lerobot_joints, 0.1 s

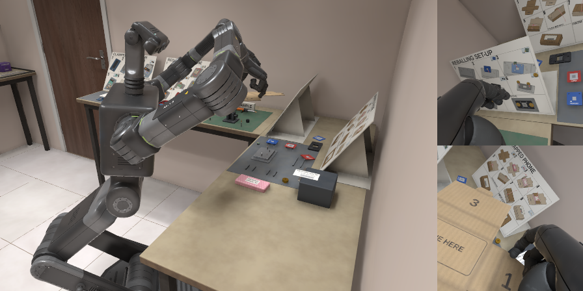R joints 136 31 -86 105 98 -88 77, 429 -40 336, -6 13 -99, 100 4 -5, 34, tips 15 15 122, 15 82 121, 7 45 63, -10 43 56, -22 41 51. L joints 114 63 -64 92 81 -98 26, 508 379 322, 0 0 -100, -100 0 0, 96, tips 15 12 123, 21 -106 124, 4 -106 125, -13 -107 122, -28 -104 102. Torso joints 211. Base. Camera 171 -1044 633, 13 89 -43, 99 -14 0
{"right_j1.pos": 136.4, "right_j2.pos": 30.7, "right_j3.pos": -85.5, "right_j4.pos": 104.9, "right_j5.pos": 98.3, "right_j6.pos": -88.4, "right_j7.pos": 77.5, "right_grip.pos": 35, "right_thumb_x.pos": 14.8, "right_thumb_y.pos": 14.6, "right_thumb_z.pos": 121.8, "right_index_x.pos": 15.4, "right_index_y.pos": 81.7, "right_index_z.pos": 120.8, "right_middle_x.pos": 6.7, "right_middle_y.pos": 44.6, "right_middle_z.pos": 62.9, "right_ring_x.pos": -10.1, "right_ring_y.pos": 43.3, "right_ring_z.pos": 55.6, "right_little_x.pos": -21.9, "right_little_y.pos": 41.4, "right_little_z.pos": 50.8, "left_j1.pos": 113.6, "left_j2.pos": 62.7, "left_j3.pos": -63.9, "left_j4.pos": 91.7, "left_j5.pos": 80.9, "left_j6.pos": -97.9, "left_j7.pos": 26.3, "left_grip.pos": 100, "left_thumb_x.pos": 15.0, "left_thumb_y.pos": 12.0, "left_thumb_z.pos": 123.1, "left_index_x.pos": 21.1, "left_index_y.pos": -105.6, "left_index_z.pos": 124.2, "left_middle_x.pos": 4.0, "left_middle_y.pos": -106.2, "left_middle_z.pos": 125.3, "left_ring_x.pos": -12.5, "left_ring_y.pos": -106.9, "left_ring_z.pos": 121.5, "left_little_x.pos": -28.1, "left_little_y.pos": -104.4, "left_little_z.pos": 102.2, "t1.pos": 211.2, "forward.pos": 0.0, "left.pos": 0.0, "turn_left.pos": 0.0}

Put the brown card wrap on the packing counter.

{"right_j1.pos": 136.5, "right_j2.pos": 30.8, "right_j3.pos": -85.5, "right_j4.pos": 105.0, "right_j5.pos": 98.3, "right_j6.pos": -88.3, "right_j7.pos": 77.6, "right_grip.pos": 20, "right_thumb_x.pos": 15.0, "right_thumb_y.pos": 23.5, "right_thumb_z.pos": 119.9, "right_index_x.pos": 16.9, "right_index_y.pos": 70.4, "right_index_z.pos": 118.8, "right_middle_x.pos": 6.7, "right_middle_y.pos": 44.7, "right_middle_z.pos": 62.9, "right_ring_x.pos": -10.4, "right_ring_y.pos": 42.8, "right_ring_z.pos": 55.7, "right_little_x.pos": -21.1, "right_little_y.pos": 40.6, "right_little_z.pos": 51.4, "left_j1.pos": 113.7, "left_j2.pos": 62.7, "left_j3.pos": -63.9, "left_j4.pos": 91.9, "left_j5.pos": 80.9, "left_j6.pos": -98.0, "left_j7.pos": 26.4, "left_grip.pos": 100, "left_thumb_x.pos": 15.0, "left_thumb_y.pos": 12.0, "left_thumb_z.pos": 123.1, "left_index_x.pos": 21.1, "left_index_y.pos": -105.6, "left_index_z.pos": 124.2, "left_middle_x.pos": 4.0, "left_middle_y.pos": -106.2, "left_middle_z.pos": 125.3, "left_ring_x.pos": -12.5, "left_ring_y.pos": -106.9, "left_ring_z.pos": 121.5, "left_little_x.pos": -28.1, "left_little_y.pos": -104.4, "left_little_z.pos": 102.2, "t1.pos": 211.3, "forward.pos": -9.1, "left.pos": -23.5, "turn_left.pos": -6.5}
